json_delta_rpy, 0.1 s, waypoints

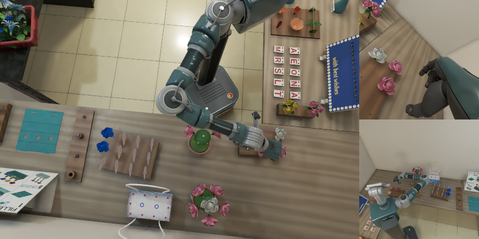R 566 -169 215, 16 0 -99, 60 79 10, 47, tips 15 4 124, 15 89 125, 6 43 74, -10 40 66, -21 39 60. Base. Camera 467 -546 1238, -20 11 -97, 49 87 0

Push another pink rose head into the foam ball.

{"arm": {"position": {"x": 23.1, "y": 0.8, "z": -26.1}, "rotation": {"roll": -4.0, "pitch": -1.7, "yaw": 0.6}, "thumb": {"thumb_x": 0.0, "thumb_y": -0.3, "thumb_z": 0.0}, "index": {"index_x": 0.0, "index_y": 0.2, "index_z": 0.0}, "middle": {"middle_x": 0.0, "middle_y": 0.1, "middle_z": 0.6}, "ring": {"ring_x": -0.1, "ring_y": 0.1, "ring_z": -0.8}, "little": {"little_x": 0.4, "little_y": 0.0, "little_z": 0.0}}, "base": {"forward": 0.2, "left": 0.3, "turn_left": 0.0}}
